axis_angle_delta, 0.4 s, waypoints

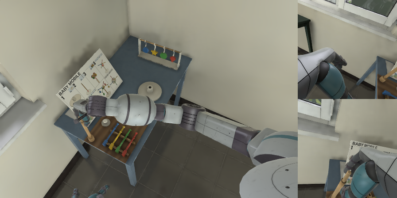R 839 70 263, 2 20 -98, 99 -16 -1, 40, tips 21 27 153, 34 88 155, 9 88 155. L 547 262 222, 43 -54 -72, -63 -75 19, 119, tips 21 14 152, 30 -130 154, 6 -130 154. Base. Camera 248 224 1251, 36 -41 -84, -73 -68 2

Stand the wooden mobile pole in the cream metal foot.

right position: 0.1 0.6 -2.8; rotation: 0.15 -0.99 0.03 0.4; gripper: 4.0; thumb: 0.0 0.0 0.0; index: 0.0 0.0 0.0; middle: 0.0 0.0 0.0
left position: 0.0 0.0 0.0; thumb: 0.0 0.0 0.0
base: 0.0 0.0 0.0
